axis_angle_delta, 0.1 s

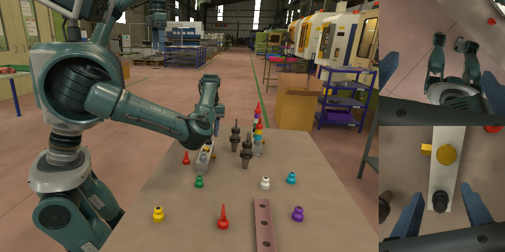R 479 1 92, 0 -1 -100, -99 17 0, 49. L 314 160 416, 0 0 -100, 0 -100 0, 110. Base. Camera 108 -860 457, 30 89 -34, 95 -31 2

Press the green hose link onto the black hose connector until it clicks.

right position: -2.3 -4.3 0.9; rotation: 0.00 0.00 1.00 4.0
left position: 0.0 -0.1 0.0
